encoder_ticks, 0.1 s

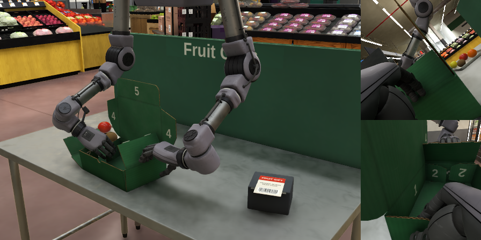R joints -2 1 67 44 -100 -80, 182 -158 842, -62 9 -78, 8 100 6, 0, tips 16 36 125, 21 48 124, 5 52 124, -11 54 122, -28 46 109. L joints -13 13 74 93 -83 -118, 223 127 877, 5 -64 -76, -6 76 -64, 52, tips 16 -13 124, 24 -81 126, 5 -80 125, -14 -81 122, -35 -81 109. Torso joints 697. Base. Camera 1047 1014 1423, -69 -65 -31, -68 73 -2
2025,2064,2810,2552,914,1139,0,16,36,125,21,48,124,5,52,124,-11,54,122,-28,46,109,1900,2191,2892,3106,1100,709,52,16,-13,124,24,-81,126,5,-80,125,-14,-81,122,-35,-81,109,697,0,0,2048

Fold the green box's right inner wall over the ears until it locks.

2025,2064,2801,2554,919,1136,0,16,52,120,20,39,120,5,48,122,-11,50,121,-28,48,109,1899,2191,2893,3104,1101,709,53,15,-13,124,24,-82,126,5,-81,125,-14,-81,122,-35,-81,109,697,0,0,2048
